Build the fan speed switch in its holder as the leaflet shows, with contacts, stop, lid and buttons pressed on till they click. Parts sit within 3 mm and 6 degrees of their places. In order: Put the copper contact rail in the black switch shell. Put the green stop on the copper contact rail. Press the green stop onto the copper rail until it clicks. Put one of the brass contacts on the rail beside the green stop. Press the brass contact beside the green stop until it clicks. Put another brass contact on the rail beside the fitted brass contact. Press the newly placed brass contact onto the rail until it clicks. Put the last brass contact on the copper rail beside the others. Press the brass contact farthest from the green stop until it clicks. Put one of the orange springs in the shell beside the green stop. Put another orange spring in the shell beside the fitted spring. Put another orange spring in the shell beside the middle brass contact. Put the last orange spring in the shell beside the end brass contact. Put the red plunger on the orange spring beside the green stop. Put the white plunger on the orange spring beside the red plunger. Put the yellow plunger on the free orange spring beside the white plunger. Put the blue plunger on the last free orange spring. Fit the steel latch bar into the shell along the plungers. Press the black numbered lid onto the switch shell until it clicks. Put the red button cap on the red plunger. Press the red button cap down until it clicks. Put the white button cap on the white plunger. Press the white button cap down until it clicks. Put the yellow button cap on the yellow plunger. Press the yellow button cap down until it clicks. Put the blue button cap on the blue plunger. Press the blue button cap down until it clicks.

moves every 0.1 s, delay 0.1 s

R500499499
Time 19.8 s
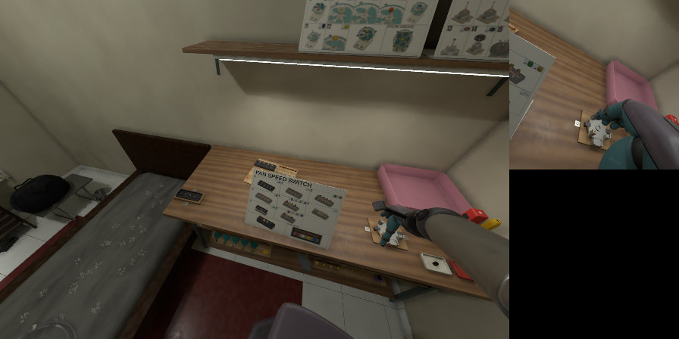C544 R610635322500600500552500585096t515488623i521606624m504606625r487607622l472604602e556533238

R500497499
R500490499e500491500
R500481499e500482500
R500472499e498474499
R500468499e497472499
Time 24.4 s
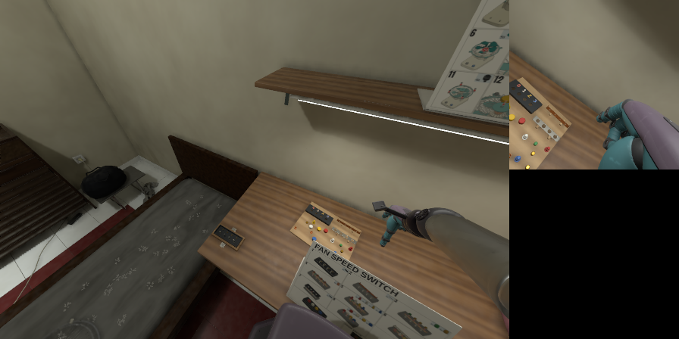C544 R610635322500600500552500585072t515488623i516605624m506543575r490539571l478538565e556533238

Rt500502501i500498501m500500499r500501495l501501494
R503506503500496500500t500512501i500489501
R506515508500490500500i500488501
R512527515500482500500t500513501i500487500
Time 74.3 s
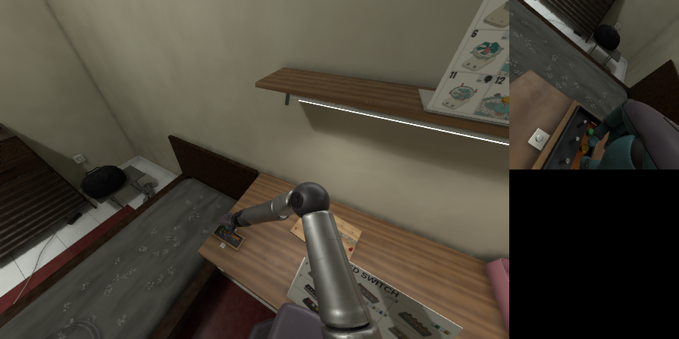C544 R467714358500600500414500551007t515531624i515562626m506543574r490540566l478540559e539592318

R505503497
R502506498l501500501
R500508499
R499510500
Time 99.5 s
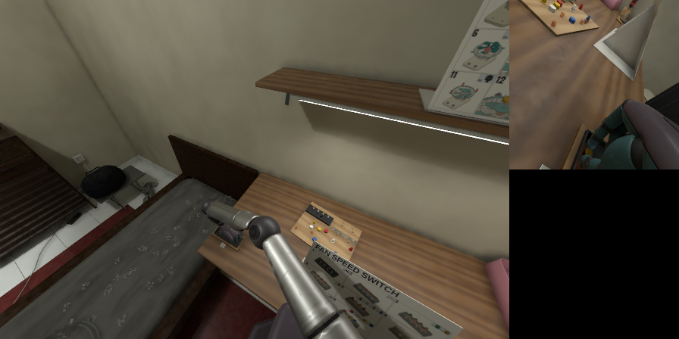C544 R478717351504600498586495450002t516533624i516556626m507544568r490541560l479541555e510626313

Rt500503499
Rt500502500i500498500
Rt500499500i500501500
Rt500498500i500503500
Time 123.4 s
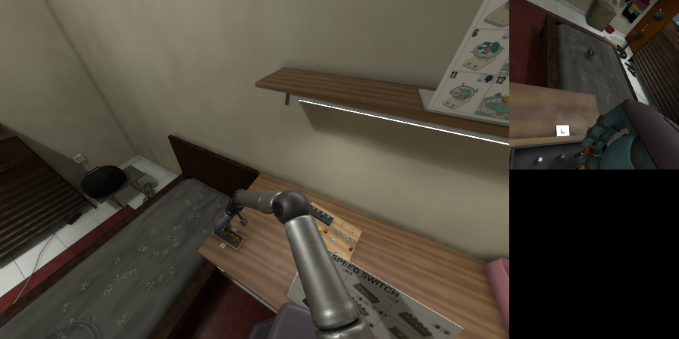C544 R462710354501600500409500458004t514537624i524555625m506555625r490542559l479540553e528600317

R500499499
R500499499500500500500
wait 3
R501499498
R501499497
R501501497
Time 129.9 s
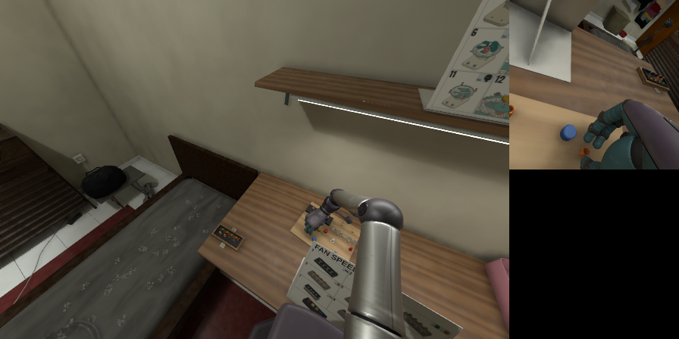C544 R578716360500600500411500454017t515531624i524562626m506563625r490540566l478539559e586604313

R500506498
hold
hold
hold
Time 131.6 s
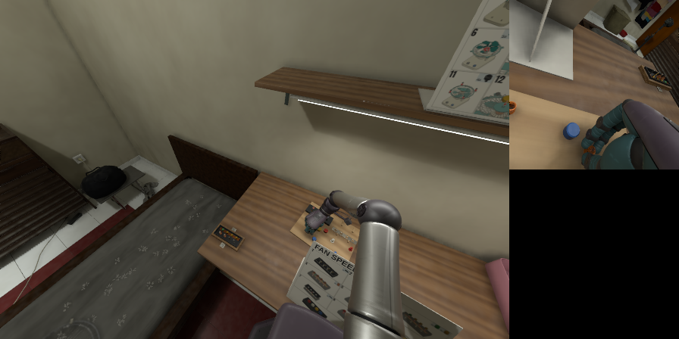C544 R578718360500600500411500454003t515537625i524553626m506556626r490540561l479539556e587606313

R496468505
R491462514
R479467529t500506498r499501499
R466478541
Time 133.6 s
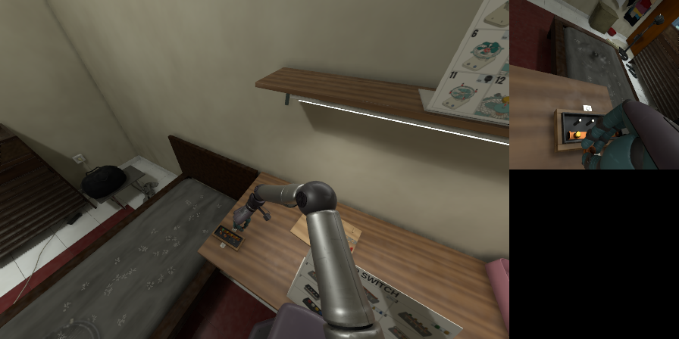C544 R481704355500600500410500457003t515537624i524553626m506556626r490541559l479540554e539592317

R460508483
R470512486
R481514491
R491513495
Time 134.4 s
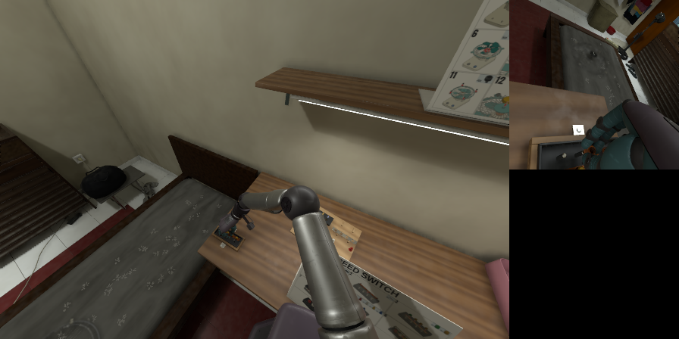C544 R469710351500600500410500457003t514537624i524553626m506556625r490541559l479540554e532596317

hold
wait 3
R501499497
R501500497
R500502497
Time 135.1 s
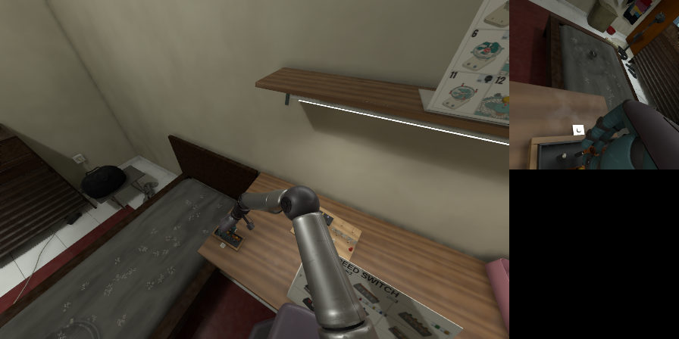C544 R469710350500600500410500457003t514537624i524553626m506556625r490541559l479540554e532596317

R500505498
R500506498
R500507498
R500507499
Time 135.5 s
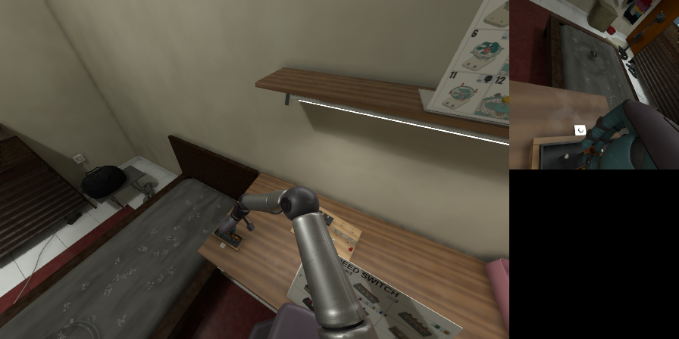C544 R469712350500600500410500457003t514537624i524553626m506556625r490541559l479540554e532597318

R501507499
R501506499
hold
hold
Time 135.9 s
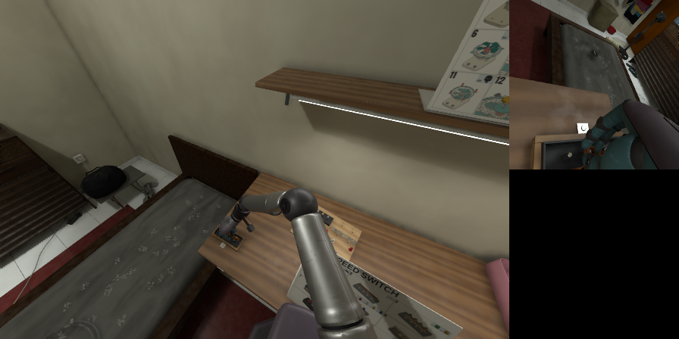C544 R469714350500600500410500457003t514537624i524553626m506556625r490541559l479540554e532599318

hold
Rt501506498
Rt500503499i500499499m500498499
Rt500499500i500501500m500501500
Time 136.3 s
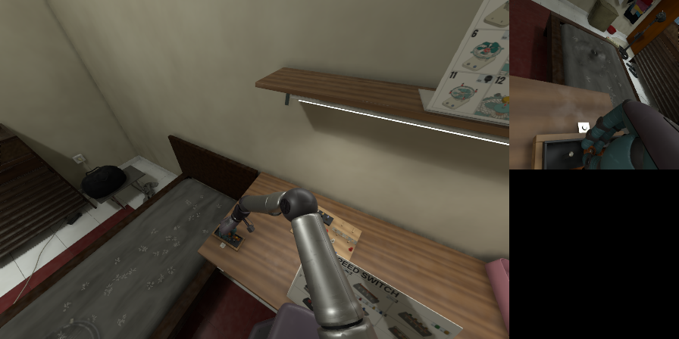C544 R469715350500600500410500457003t514536624i524553626m506556625r490541559l479540554e532599318

Rt500498500i500503500m500503500
Rt500496500i500504500m500504500
Rt500496500i500504500m500504500
Rt500498500i500506500m500502500r500500501l500500501
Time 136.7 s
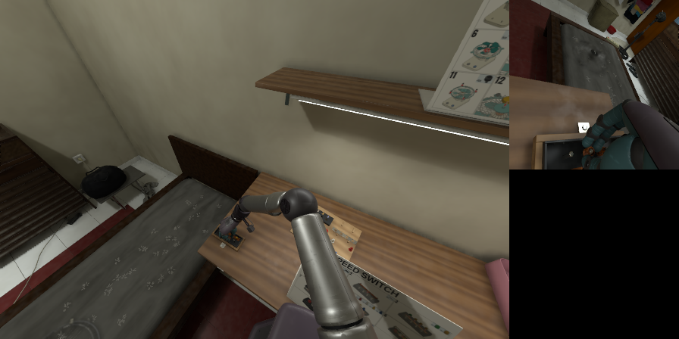C544 R469715350500600500410500457011t514533624i524557625m506560625r490541559l479540554e532599318

Rt501500500i500504500r500500502l500500502
hold
R500493499r500500502l500500502
R501482499t501499500i500501500m500501500r500500502
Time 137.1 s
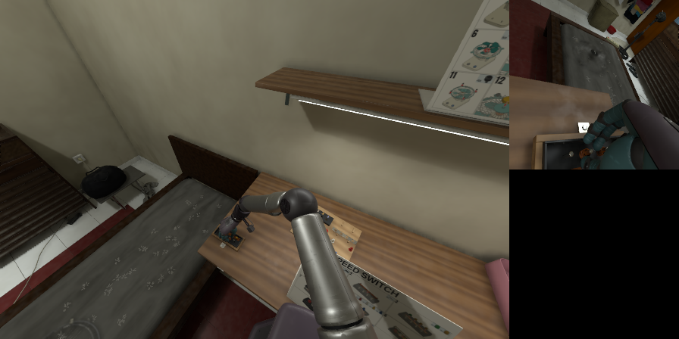C544 R469715350500600500410500457014t514532624i524561625m506561625r490541562l478540556e532599318

R509470500i500502500m501502500r500500502l500500502
R521461502r500500502e513468492
R538459505t500499500m500501500r500500502
R553459508l501500501
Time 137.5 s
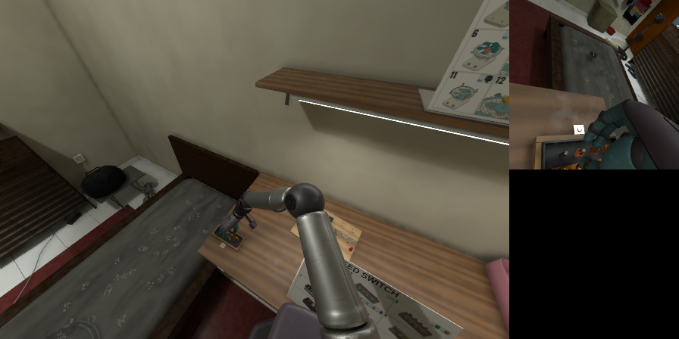C544 R474704351500600501410500457017t515531624i524563625m507563625r490541564l478540558e536590316

R564462510r500500501
R570466511r500499501l501499501
R573469511
R575472511499499500500e536482490
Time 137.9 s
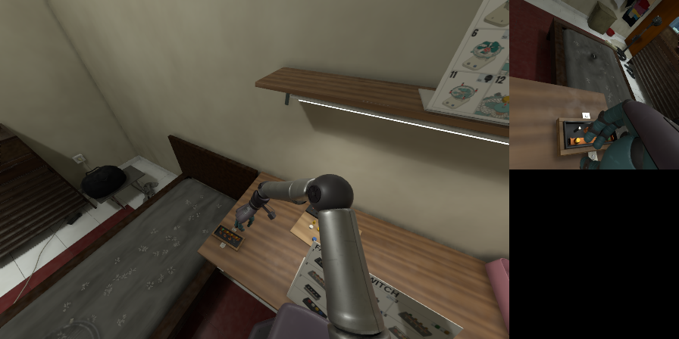C544 R493693354500600501409500458017t515531624i524563625m506563625r490541566l479540559e546582314

R576474511
R576476511
R576477511
R577478511500499499500
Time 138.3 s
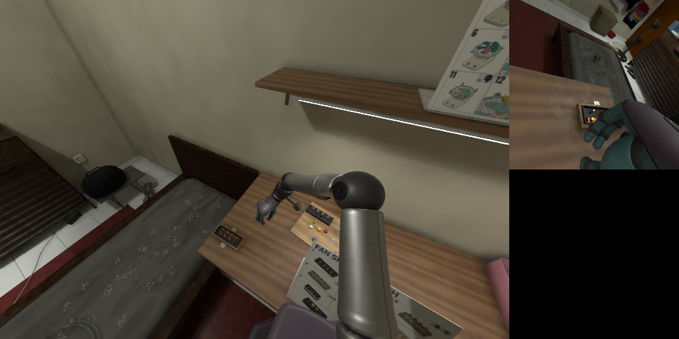C544 R521684359499600500410500457017t515531624i524563625m506563625r490540566l479539559e562575309

R578479511
R578480511
R578482510e528506496
R578484508e528510498
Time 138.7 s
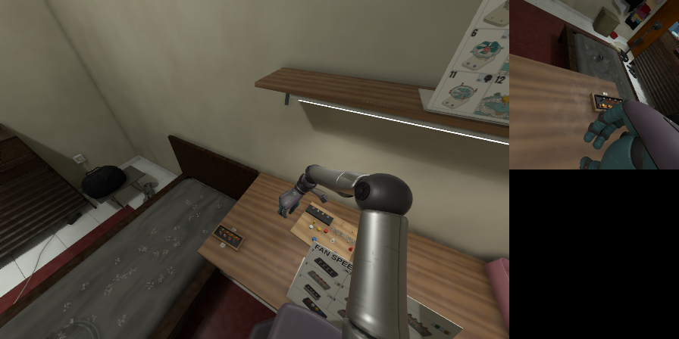C544 R544678363500600500410500456017t515531624i524563625m506563625r490540566l479539559e570574307

R579489505500499500500e527513498
R580494500
R577504491
R573514480
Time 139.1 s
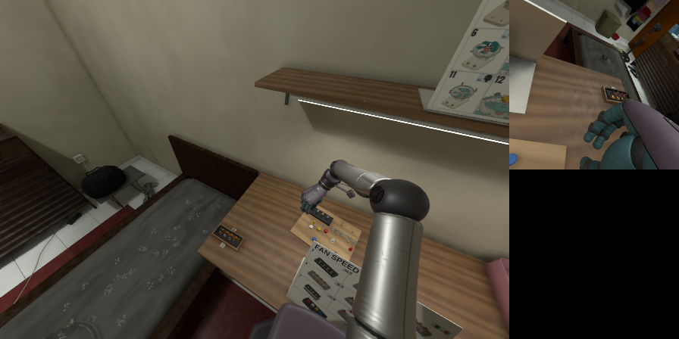C544 R570675365500600500411500455017t515531624i524563625m506563625r490540566l479539559e579578306

R560528467
R544540456500499500500
R527548450
R516551450e516506494
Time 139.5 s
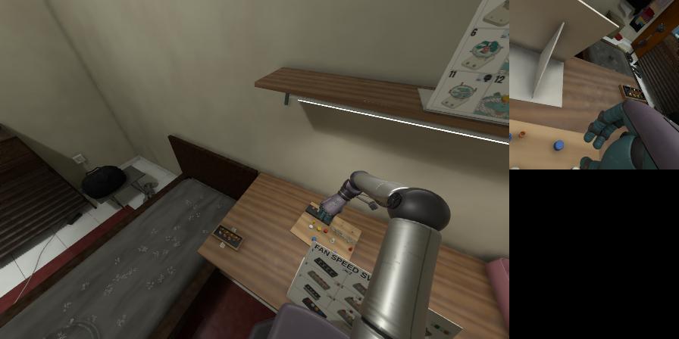C544 R589686353500600500411500455017t515531624i524563625m506563625r490540566l479539559e591581302

R509549455
R507546461
R505540469
R504535477
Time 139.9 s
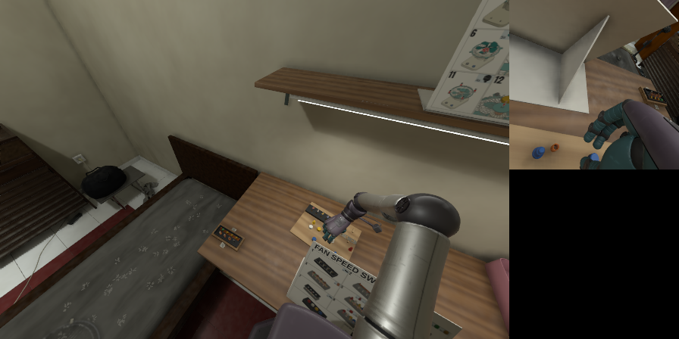C544 R592703339500600500411500455017t515531624i524563625m506563625r490540566l479539559e596585301

R502527485500499500500
R501521491
R500513495
hold
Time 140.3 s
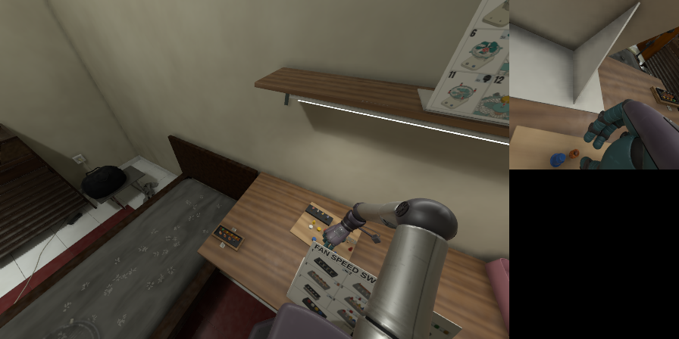C544 R593710336500600500411500454017t515531624i524563625m506563625r490540566l479539559e598589301

R500502498
hold
hold
R500505498
R500512497
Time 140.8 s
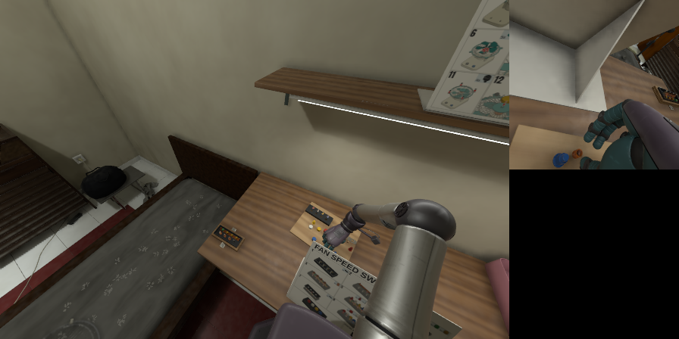C544 R593711335500600500411500454017t515531624i524563625m506563625r490540566l479539559e598590302

R501517496
R501518497
R500514497
R500510499
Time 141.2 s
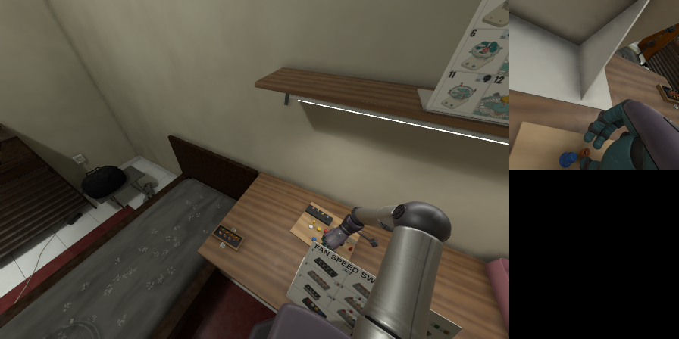C544 R593717335499600500411499454017t515531624i524563625m506563625r490540566l479539559e599593303

R500506499
hold
hold
hold
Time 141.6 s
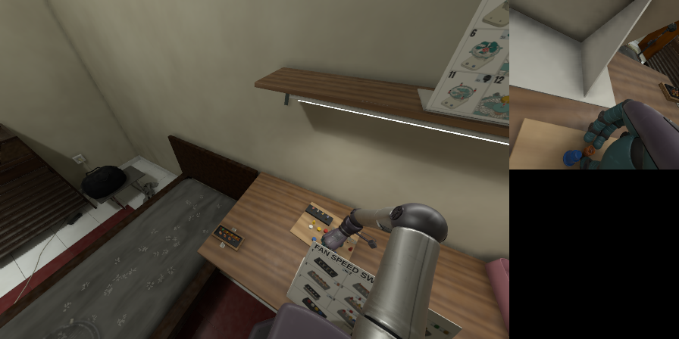C544 R593719335500600500411500454017t515531624i524563625m506563625r490540566l479539559e599596303

Rt500505500i500495500m500495500
hold
Rt500505500i500495500m500495500
Rt500504500i500495500m500494500
Rt500504500i500495500
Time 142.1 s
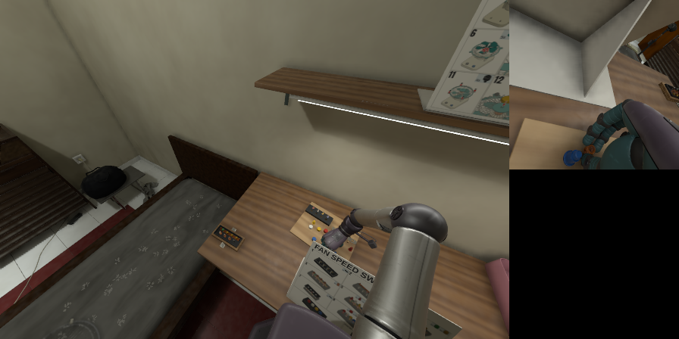C544 R593719335500600500411500454007t515536624i524558626m506557626r490540566l479539559e599596303

Rt500499500i500494500m500499500
Rt500505498i499498499m500498498
Rt501507498m500497498r500500497l500500498
R500499499
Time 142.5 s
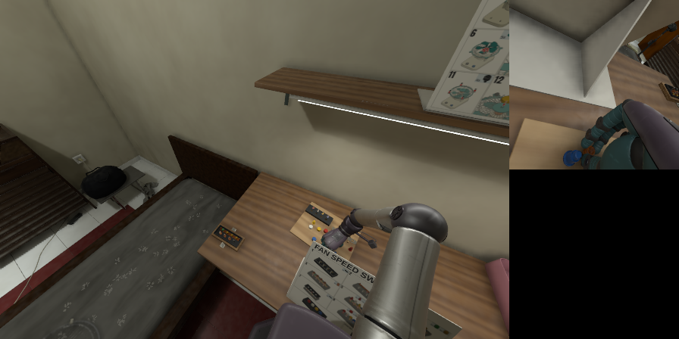C544 R593719335500600500411500454004t515536624i524554626m506555626r490540566l479539559e599596303

R500497499i499498499r500500497l500500497
R500494499t500505499r500501498
R500487499r500501498l500501498
R500479500
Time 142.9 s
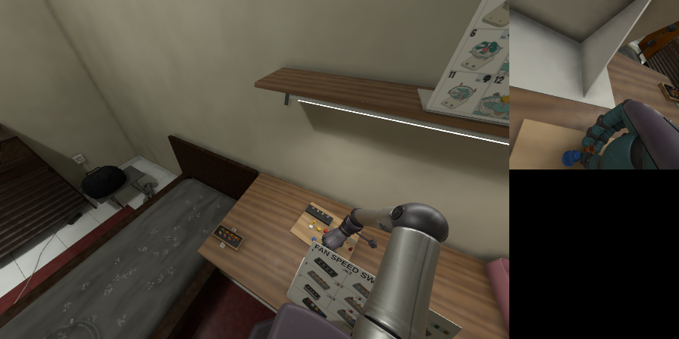C544 R593717335500600500411500454004t516537625i524556626m506556626r490541562l478540556e599594303

R499467503e492477496
R498457509
R496448519
R494442530500501500500t499506498m500496499r500500499
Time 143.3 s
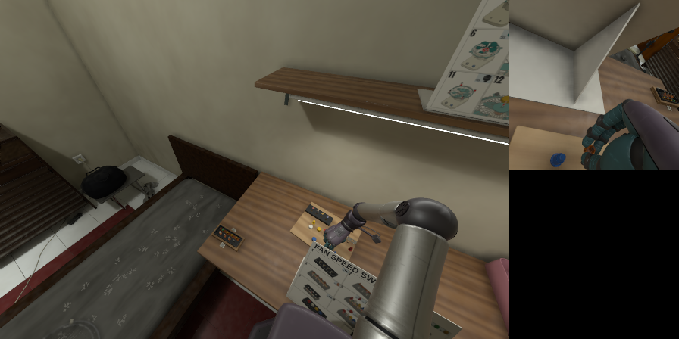C544 R593705337500600500411500454004t516537625i524556626m506556626r490541561l478540555e596586301

R491440540l501500499
R486441545
R476445546t500506498i500496499m500496498r500501499
R463451544500501500500
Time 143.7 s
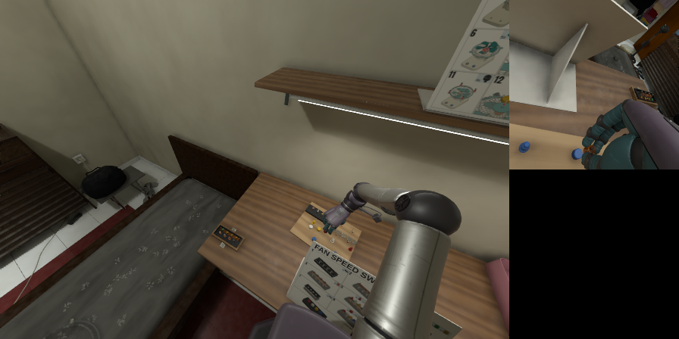C544 R590688350500600500411500454004t515537625i524556626m506555626r490541560l479540554e592581301

R448461535e469490511
R436473525
R428487513
R424497503500501500500
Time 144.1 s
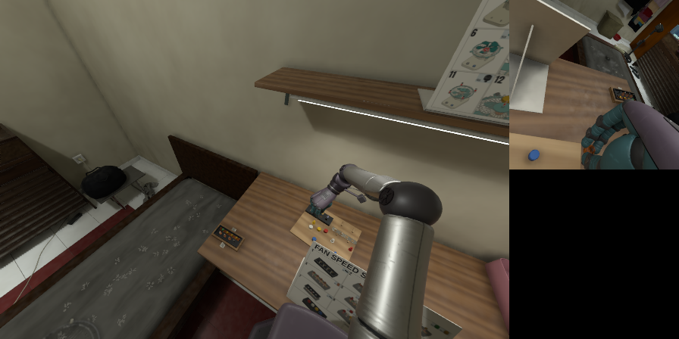C544 R572675361500600500411500455003t515537624i525555626m507555626r490542560l479540554e583577304

R423507495
R423512490
R424516487
R425517485e469497507
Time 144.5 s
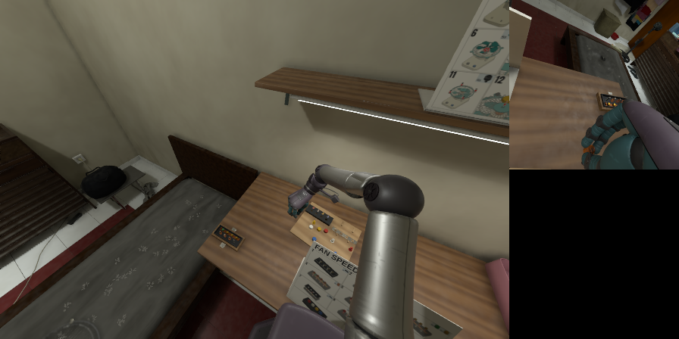C544 R547678360500600499410500456003t515537624i525555626m507555626r490542560l479540554e573574306

R425518485500501500500
R425520485
R426522485
R427524485501501500500
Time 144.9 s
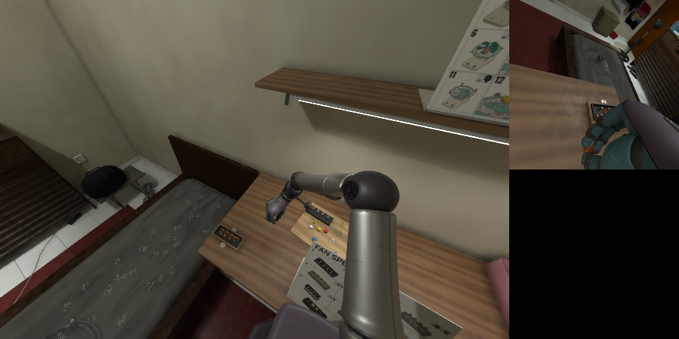C544 R522684356501600499410500456003t515537624i525555626m507555626r490542560l479540554e563573308

R427525485
R428527485
R432527486e462521511
R438528486500501501500e463523510
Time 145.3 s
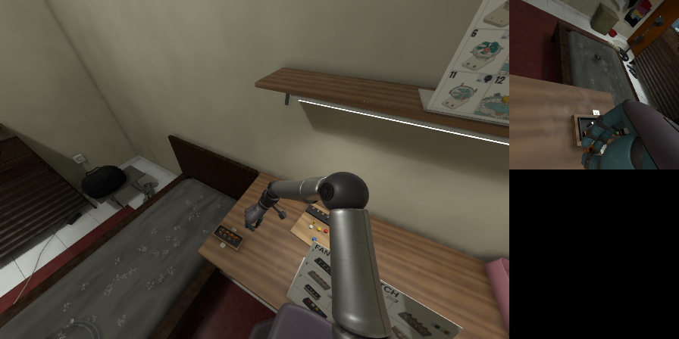C544 R495694351501600500410501457003t515537624i525555626m507555626r490542560l479540554e549580313

R446528488
R454527490
R465526492
R475524494
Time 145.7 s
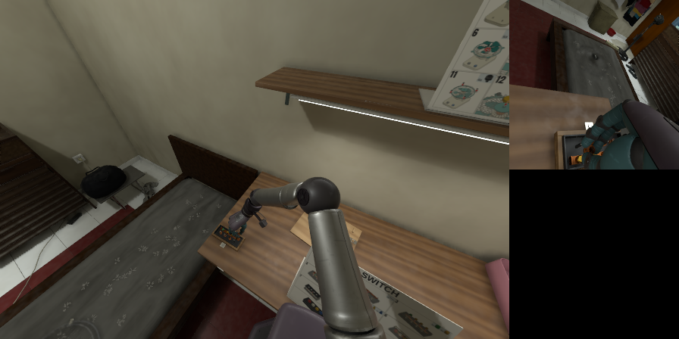C544 R480703348501600499409500458003t515537624i525555626m507555626r490542560l479540554e541585315

R486520495
R494515497
R498509498501500500500
hold
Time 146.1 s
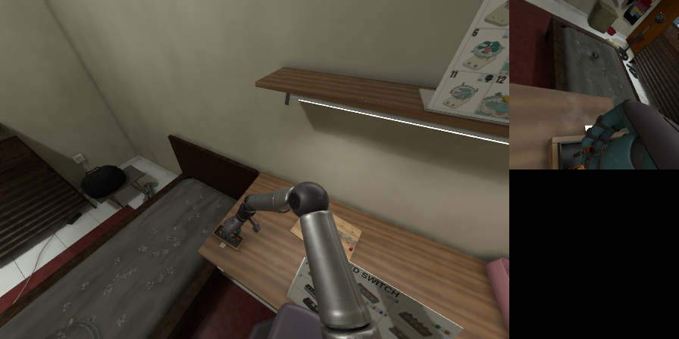C544 R475710347500600499409500458003t515537624i525555626m507555626r490542560l479540554e537592317

R500501499
hold
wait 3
Rt501507498i499498499m499495498r500500499l500500499
R501499497
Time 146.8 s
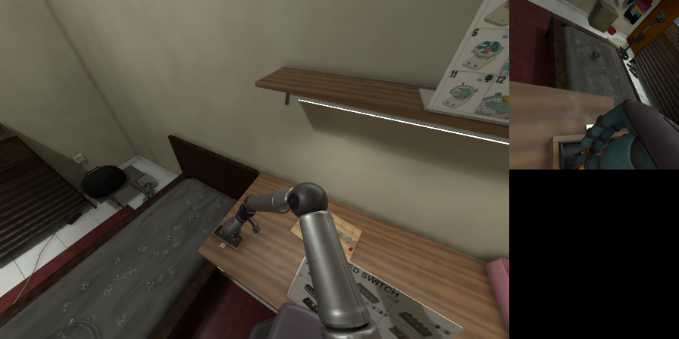C544 R475710347501600500409500458003t515537624i525555626m507555626r490542560l479540554e536592317

R501500497
R500503497
R500505498
R500506499
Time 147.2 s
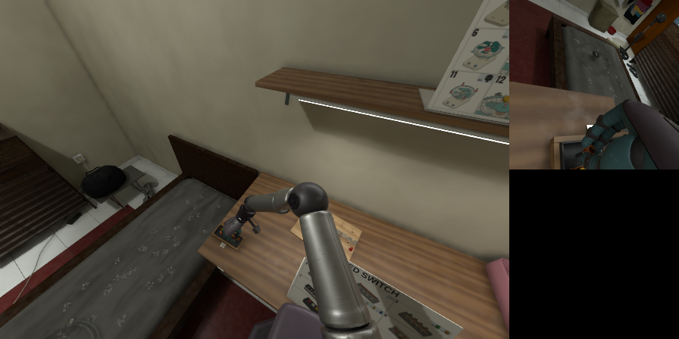C544 R475710347501600500409500458003t516537624i524555625m506554626r490542559l479540553e537592317

R500506499
R500506499
R500507498
R501506498
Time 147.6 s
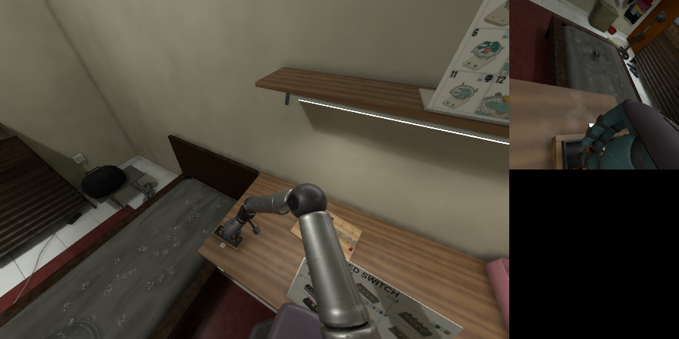C544 R475713347501600500409500458003t516537624i524555625m506554626r490542559l479540553e536594318

R501504499
hold
hold
hold
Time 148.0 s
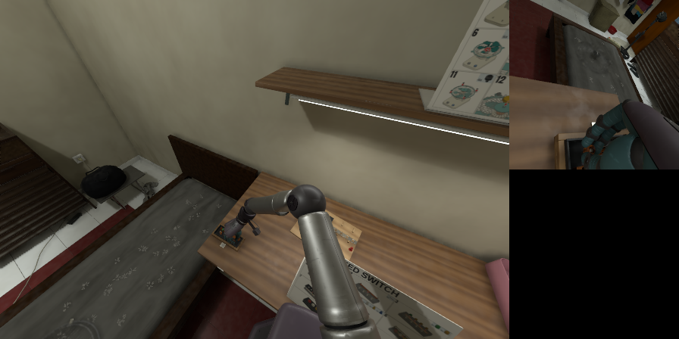C544 R475715346501600500409500458003t516537624i524555625m506554626r490542559l479540553e536596318

Rt500506498m500497498
Rt500503499i500499499m500499499
Rt500499500i500501500m500501500
Rt500497500i500503500m500502500
Rt500495500i500505500m500504500
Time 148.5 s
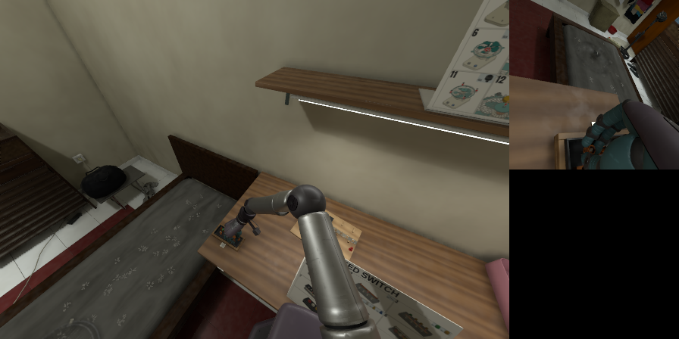C544 R475715347501600500409500458005t516536624i524556625m506555626r490542559l479540553e536596318

hold
Rt500499500m500504500r500500502l500500502
Rr500498503l500499504
Ri499500500r500498503
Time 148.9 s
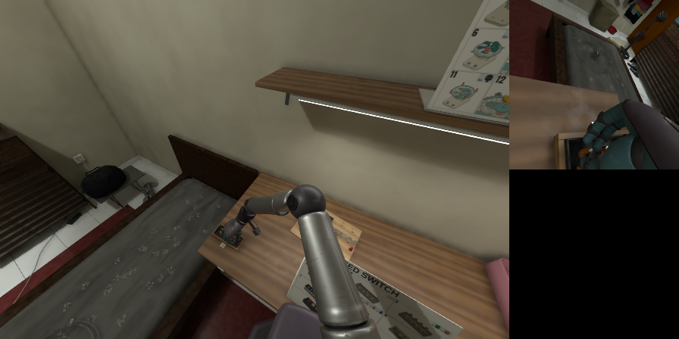C544 R475715347501600500409500458013t516532624i524561625m506560626r490542559l478540554e536596318

R500491499r500498503l501499504
R501481499t499498500i500502500m501502500r500500502l500500502
R511473504500501500500t499497500i500504500m501503500r500500502l500500502
R525471511i500503500r500500502l500500501
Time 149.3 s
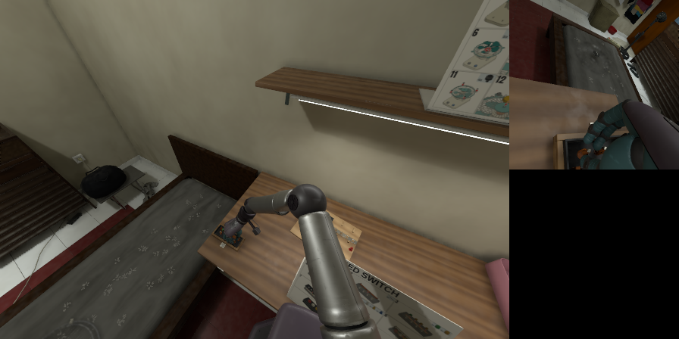C544 R475711347500600500409500458015t515532624i524562625m506562626r490539564l478539559e537592317

R543476521500502500500t500498500r500500502e523485498
R557484528500502500500e528493500
R566492532500503500500r500501501e531500502
R570497533500503500500
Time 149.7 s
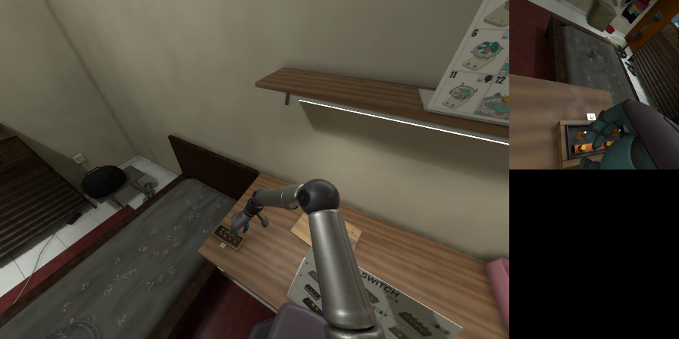C544 R489704354500600500408500460020t515529624i524564625m507564626r490540566l478539559e546589317

R573499532500503500500
R574499530500503500500
R575499527500503500500
R576499525500503500500
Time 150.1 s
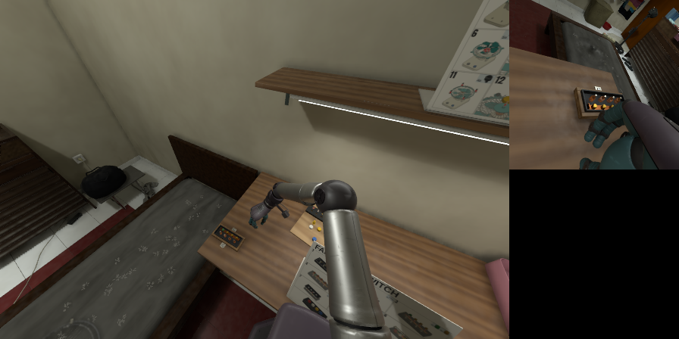C544 R510704364500600500407500463020t515529624i524564625m507564626r490540566l478539559e555591318

R576500522500503500500
R577500520500503500500
R578500517500503500500
R579499514500503500500e528521498
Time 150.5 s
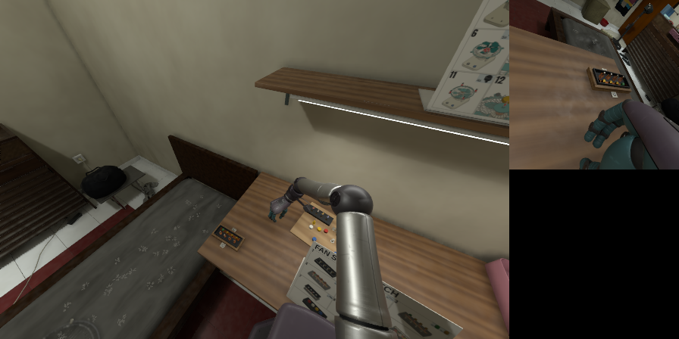C544 R538704373500600500406500466020t515529624i524564625m507564626r490540566l478539559e570598317

R580499508500503499500e529520496
R580499502e531519493
R579499493500503499500e534514490
R578499484500503500500e534509488
